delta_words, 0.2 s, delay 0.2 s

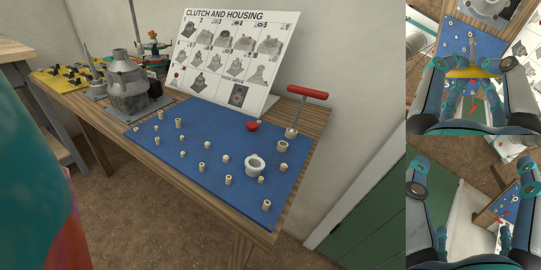R 394 -209 -61, 0 100 0, -68 0 73, 126, tips 0 -73 123, 72 0 123, 0 72 123, -72 0 123. L -152 -17 471, 0 100 1, -50 -1 87, 18, tips 0 16 122, 16 0 122, 0 -16 122, -16 0 122. Base. Head 47 37. Camera 1092, 0 61 79, 100 0 0

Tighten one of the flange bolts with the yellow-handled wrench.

R right 0 L left 65 up 22 away 30 ccw 21 close 15t500482490i476501486m500523485r524501484 B500500500 E500500
